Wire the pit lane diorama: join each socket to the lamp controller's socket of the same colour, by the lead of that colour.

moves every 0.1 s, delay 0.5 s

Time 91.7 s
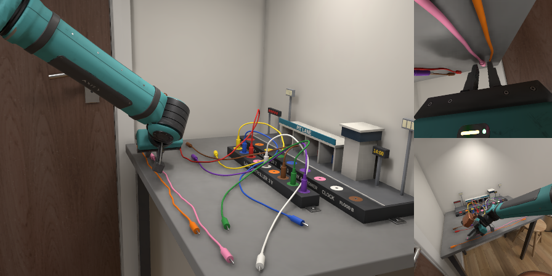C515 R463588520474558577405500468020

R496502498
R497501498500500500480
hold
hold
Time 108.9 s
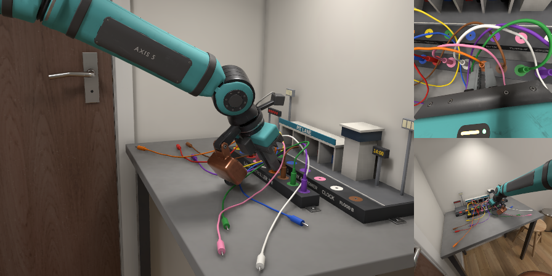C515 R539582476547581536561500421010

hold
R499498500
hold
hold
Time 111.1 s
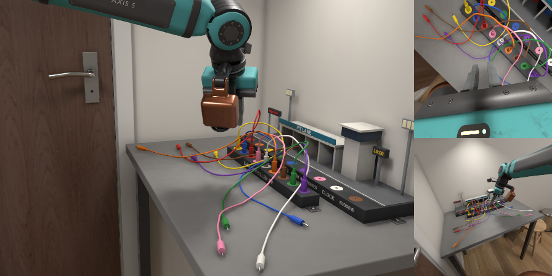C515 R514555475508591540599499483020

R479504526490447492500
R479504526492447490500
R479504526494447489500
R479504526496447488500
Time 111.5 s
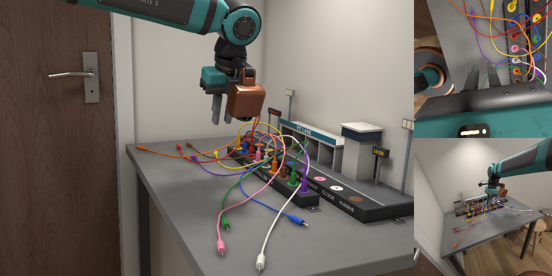C515 R507557483489596525590499543020

R479504527498447487500
R478504527500447487500
R478504527502446487500
R477504527503446487500
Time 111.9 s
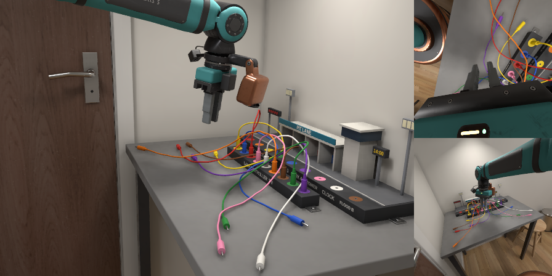C515 R501559492489599506549500587020

R477504527505447488500
R476504526507447489500
R476504526510447491500
R476504525511447492500
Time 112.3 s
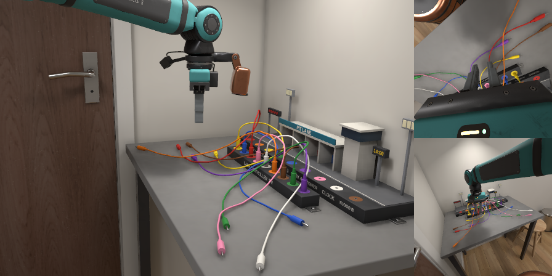C515 R494561501502600500490500600020

R476504525513447493500
R475505525513447495500
R475505524514447497500
R475506523514447499500
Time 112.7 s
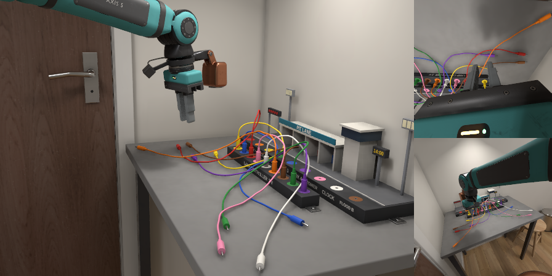C515 R487563510512599510435501576020

R475507523515447502500
R474509523515446504500
R472512524515447506500
R468516526514448508500
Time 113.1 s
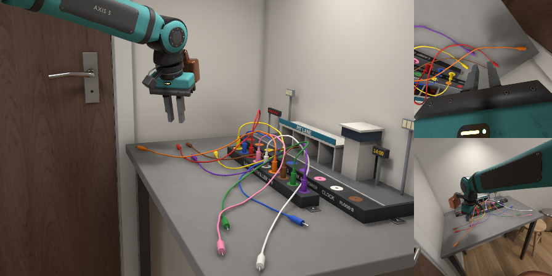C515 R479564518507596529403500525020

R465520528513454509500
R463525529510464509500
R467525525507477508500
R474521519
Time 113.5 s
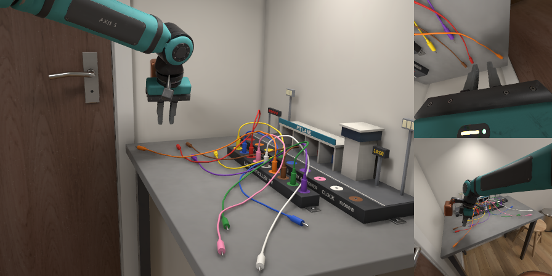C515 R470567526485590541406500465020

R484513511
R491506505
hold
hold
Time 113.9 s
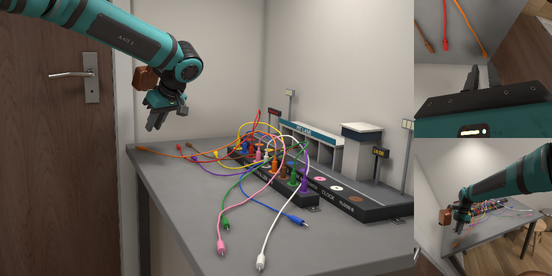C515 R460575535458582537434500425020

hold
hold
hold
hold
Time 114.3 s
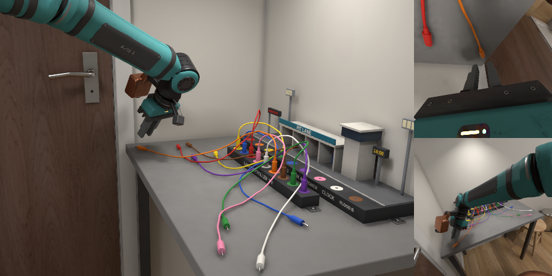C515 R454579539452580536439500421020

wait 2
R499502499503500503500
R497506500506500508500
R495515501511500514500
R493522503515500519500
R495523502514500518500
R497520501511500513500
R499512499506500508500
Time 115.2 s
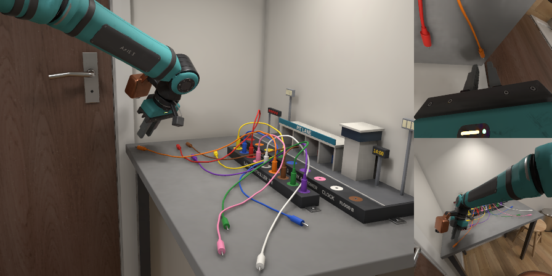C515 R454580539451579537439500421020

R499505499503500503480
hold
hold
hold
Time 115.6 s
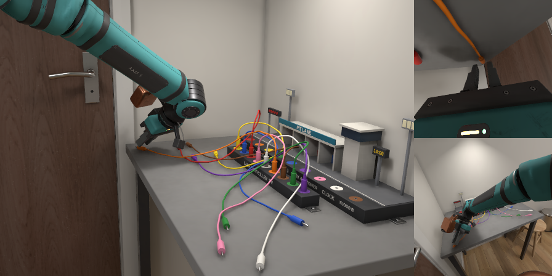C515 R452587540438562548439500421020

hold
hold
R500498499
R500493499
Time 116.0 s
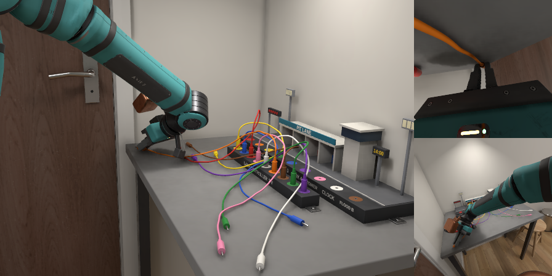C515 R452589540435557550439500421011

R501485498
R502471497499500499500
R503457496497499496500
R504443495494497491500
R506435494490493485500
R512431494486489479500
R521433493484486474500
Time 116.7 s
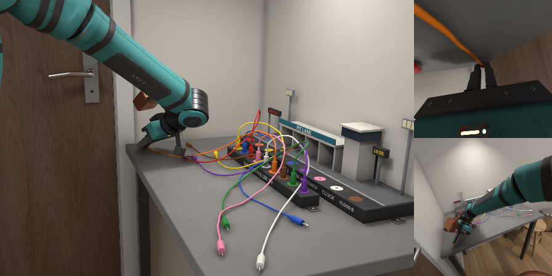C515 R452587540435558550439500421010

R536442494483484471500
R550454494484483469500
R563472495486483468500
R570487495487482467500
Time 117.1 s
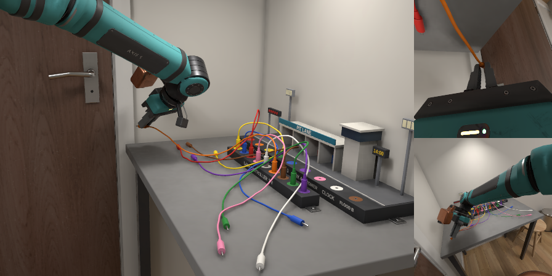C515 R454569539440568542443500418010

R574498495489482467500
R576503496490482466500
R577505497492482465500
R577506497494482464500
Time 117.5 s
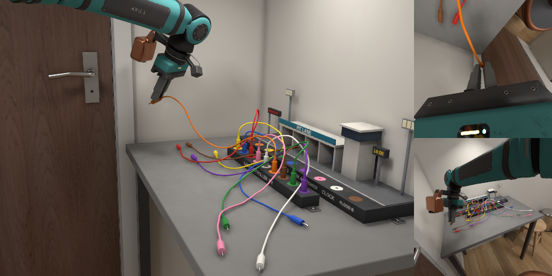C515 R466551537460590518459500409010

R577506497496483466500
R576506496497484469500
R570505497498487476500
R562505497499491483500
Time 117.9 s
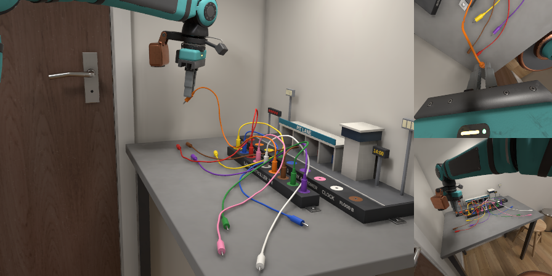C515 R490550536494600502478500402010

R547504498
R533503498
R518502498501499498500
hold
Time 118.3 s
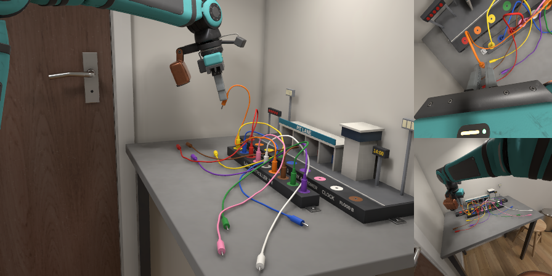C515 R515552535530595499496500400010

hold
hold
hold
hold
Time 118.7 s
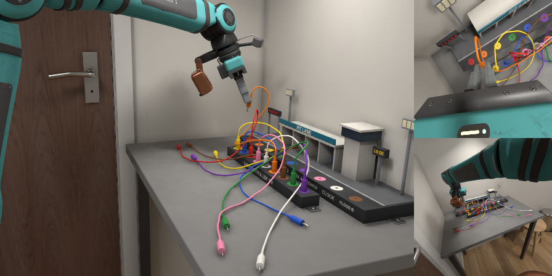C515 R530554535540592500502500400010

R501500499500500498500
R504502499500500496500
R509507500500500492500
R514513499500500488500
R515527500500500486500
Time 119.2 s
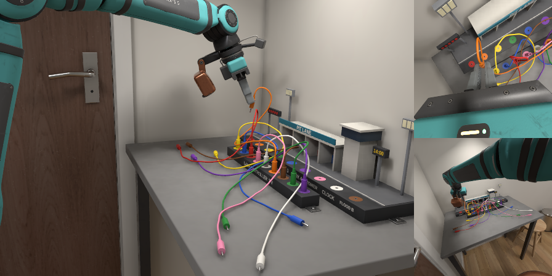C515 R532554535541591501503500400010

R513539500500500487500
R508549500
R504551499
R501543498
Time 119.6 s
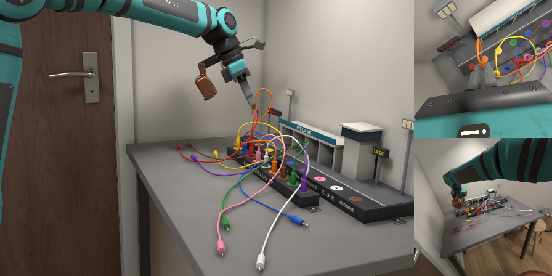C515 R533556535545589501502500400010

R500533498
R499523498
R499518499
R499515499
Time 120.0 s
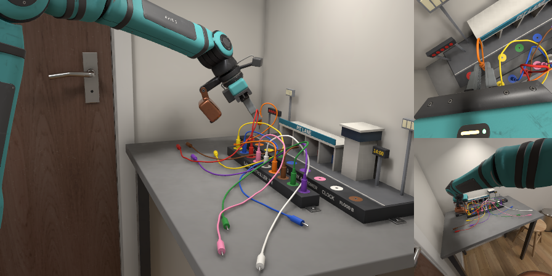C515 R538569536557583501502499400010

R499515499
R500513499500500501500
R500510499
R500505499
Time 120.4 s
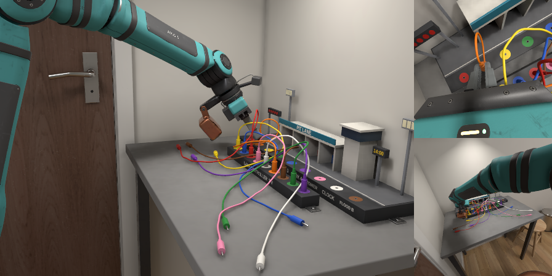C515 R538580535557582501502499400010

R500500499
R500499499
hold
hold
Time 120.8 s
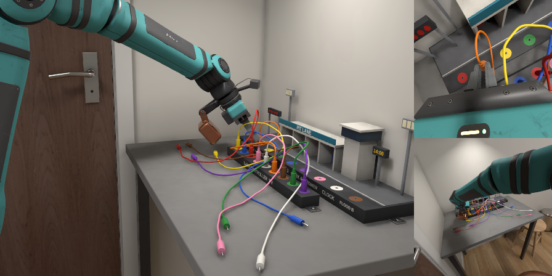C515 R538581535559581501502500400010

R499498499500500500500
hold
hold
hold
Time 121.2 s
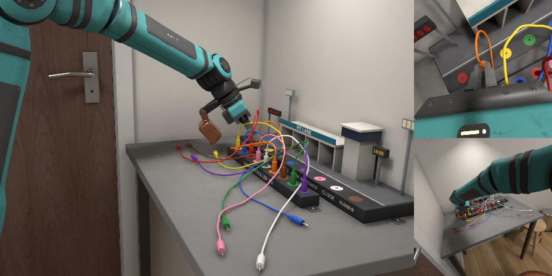C515 R538581535558582501502500400010

R499498499500500500510
R499498499500500500509
hold
hold
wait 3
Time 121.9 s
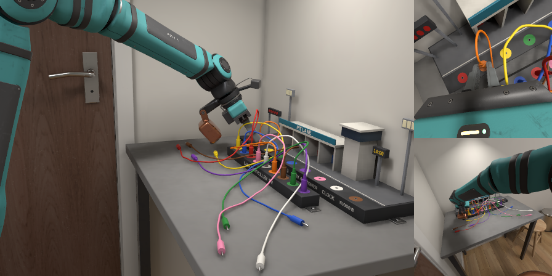C515 R538581535558582501502499400020

R497495499
R493489499501500501500
R485477499
R476465498
R467452497
R460444496500502501500
R459445484500511503500
R461452470500522507500
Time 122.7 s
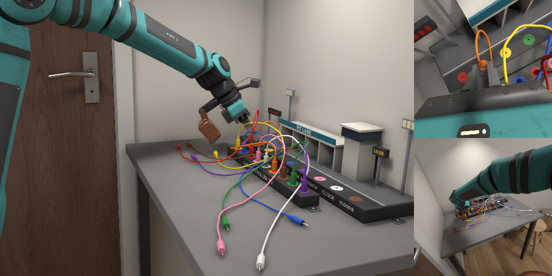C515 R537580535558582501502499400019

R469468457502534511500
R479484450504543513500
R488496449506549514500
R492502451507552514500
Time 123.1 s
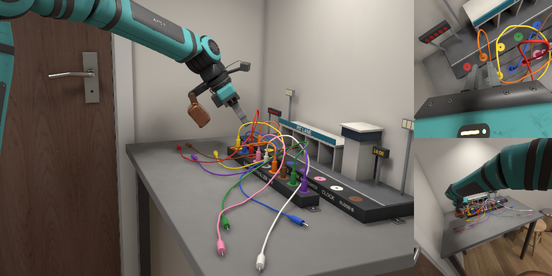C515 R528567535557582501502500400019

R494504454509553513500
R495504455510553512500
R496503455512553510500
R496504455513553508500
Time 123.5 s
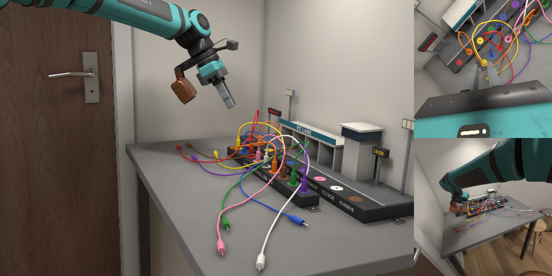C515 R517555524547587487471501404019

R496503456514553505500
R496503456514553503500
R497503456515552500500
R497504455515552498500
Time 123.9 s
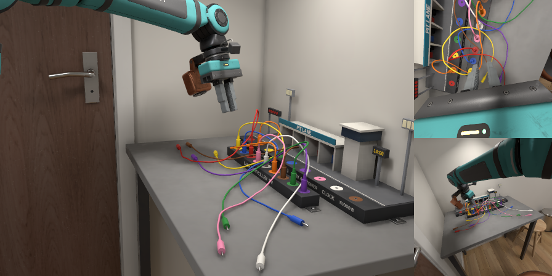C515 R515556509521595476423501436019

R497504455514552495500
R496504455514552494500
R496503455513552491500
R496503454511552490500
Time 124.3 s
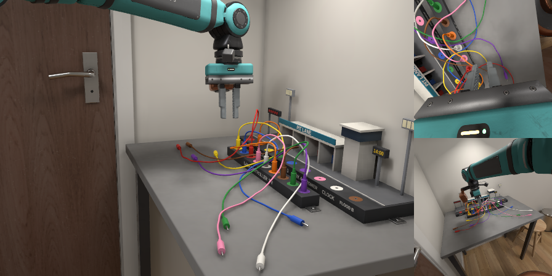C515 R514558495502599484400500491019

R496503453509552488500
R496504453508552487500
R495504453505552485500
R495503453503552484500
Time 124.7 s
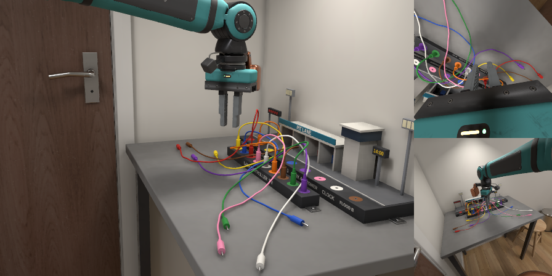C515 R513559480501600501413500549019

R495503453501552484500
R494503453499551484500
R494504453496551484500
R493504453493552485500
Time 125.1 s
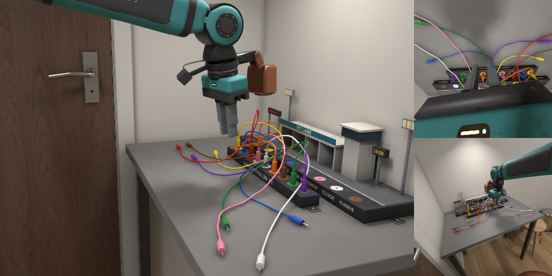C515 R512561465516598508455500589019

R494504454491552486500
R494505454490553488500
R494506452490553491500
R493509450490553493500
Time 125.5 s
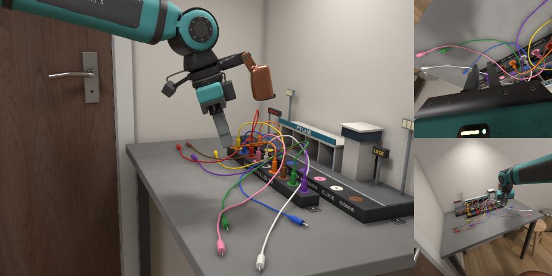C515 R511562450534594496513500599019

R493514445491551496500
R494520441492547498500
R496526441494537500500
R497528445496525500500
